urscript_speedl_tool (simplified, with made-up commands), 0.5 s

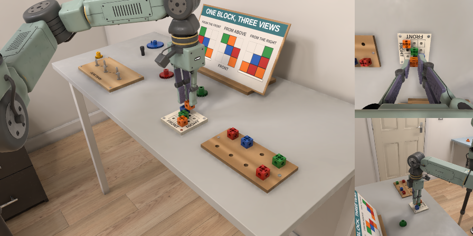R -2 405 715, 0 100 0, -61 0 79, 19. Camera 475, -4 55 84, 100 8 0

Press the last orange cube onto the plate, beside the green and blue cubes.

speedl(in_tool([0.002, 0.000, 0.028, 0.00, 0.00, 0.00]), a=5)
rq_move(255)
